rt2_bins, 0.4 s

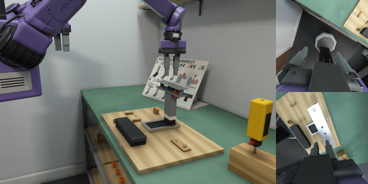R 560 -361 258, 1 0 -100, 85 -53 0, 25. L 320 139 339, 0 0 -100, 0 -100 0, 94. Base. Camera -57 -896 380, 62 74 -24, 77 -64 0

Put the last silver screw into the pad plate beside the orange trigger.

0 96 71 98 127 128 128 188 128 128 128 128 128 128 0 128 128 128
